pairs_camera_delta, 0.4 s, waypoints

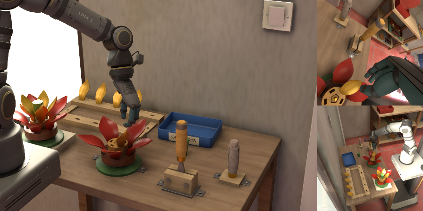R -87 37 1357, -22 78 58, 48 61 -63, 17, tips 13 25 105, 18 54 106, 3 54 105. Base. Camera 1592, -1 -90 -43

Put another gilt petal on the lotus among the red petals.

position x=+24 y=-60 z=+90 rotation rx=-6.6 ry=-24.3 rz=-16.6 thumb thumb_x=+0 thumb_y=+0 thumb_z=+0 index index_x=+0 index_y=-1 index_z=-1 middle middle_x=+0 middle_y=+1 middle_z=+0 | base forward=+0 left=+0 turn_left=+0.0
